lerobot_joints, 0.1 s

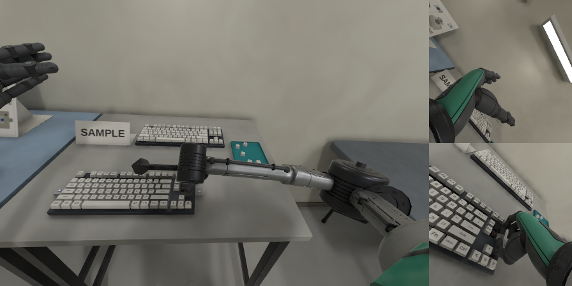R joints 72 45 -71 122 34 -99 86, 500 -131 839, 0 -1 -100, 94 -34 0, 4, tips 18 33 106, 18 60 108, 6 45 65, -10 41 58, -22 41 52. L joints 39 17 -3 122 47 -47 84, 577 100 1175, 32 -93 17, -94 -34 -6, 96, tips 15 12 123, 21 -106 124, 4 -106 125, -13 -107 122, -28 -104 102. Torso joints 185. Camera 174 -37 1246, 73 -37 -57, -39 -92 8
{"right_j1.pos": 72.2, "right_j2.pos": 44.9, "right_j3.pos": -70.7, "right_j4.pos": 121.8, "right_j5.pos": 33.8, "right_j6.pos": -98.6, "right_j7.pos": 85.8, "right_grip.pos": 4, "right_thumb_x.pos": 17.8, "right_thumb_y.pos": 33.3, "right_thumb_z.pos": 106.4, "right_index_x.pos": 18.4, "right_index_y.pos": 59.8, "right_index_z.pos": 108.3, "right_middle_x.pos": 6.3, "right_middle_y.pos": 44.5, "right_middle_z.pos": 64.8, "right_ring_x.pos": -10.4, "right_ring_y.pos": 41.3, "right_ring_z.pos": 57.7, "right_little_x.pos": -21.8, "right_little_y.pos": 40.9, "right_little_z.pos": 52.1, "left_j1.pos": 39.1, "left_j2.pos": 17.1, "left_j3.pos": -3.5, "left_j4.pos": 122.4, "left_j5.pos": 46.7, "left_j6.pos": -46.9, "left_j7.pos": 84.4, "left_grip.pos": 100, "left_thumb_x.pos": 15.1, "left_thumb_y.pos": 12.0, "left_thumb_z.pos": 123.1, "left_index_x.pos": 21.1, "left_index_y.pos": -105.6, "left_index_z.pos": 124.2, "left_middle_x.pos": 4.0, "left_middle_y.pos": -106.2, "left_middle_z.pos": 125.3, "left_ring_x.pos": -12.6, "left_ring_y.pos": -106.9, "left_ring_z.pos": 121.5, "left_little_x.pos": -28.1, "left_little_y.pos": -104.4, "left_little_z.pos": 102.2, "t1.pos": 184.7}

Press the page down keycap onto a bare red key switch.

{"right_j1.pos": 72.4, "right_j2.pos": 44.8, "right_j3.pos": -70.3, "right_j4.pos": 122.0, "right_j5.pos": 34.1, "right_j6.pos": -99.2, "right_j7.pos": 85.7, "right_grip.pos": 0, "right_thumb_x.pos": 18.2, "right_thumb_y.pos": 37.0, "right_thumb_z.pos": 104.4, "right_index_x.pos": 19.2, "right_index_y.pos": 54.4, "right_index_z.pos": 105.9, "right_middle_x.pos": 6.3, "right_middle_y.pos": 44.6, "right_middle_z.pos": 64.8, "right_ring_x.pos": -10.1, "right_ring_y.pos": 41.1, "right_ring_z.pos": 57.9, "right_little_x.pos": -21.3, "right_little_y.pos": 40.5, "right_little_z.pos": 52.3, "left_j1.pos": 39.1, "left_j2.pos": 17.1, "left_j3.pos": -3.4, "left_j4.pos": 122.5, "left_j5.pos": 46.7, "left_j6.pos": -47.0, "left_j7.pos": 84.4, "left_grip.pos": 100, "left_thumb_x.pos": 15.1, "left_thumb_y.pos": 12.0, "left_thumb_z.pos": 123.1, "left_index_x.pos": 21.1, "left_index_y.pos": -105.6, "left_index_z.pos": 124.2, "left_middle_x.pos": 4.0, "left_middle_y.pos": -106.2, "left_middle_z.pos": 125.3, "left_ring_x.pos": -12.6, "left_ring_y.pos": -106.9, "left_ring_z.pos": 121.5, "left_little_x.pos": -28.1, "left_little_y.pos": -104.4, "left_little_z.pos": 102.2, "t1.pos": 184.9}
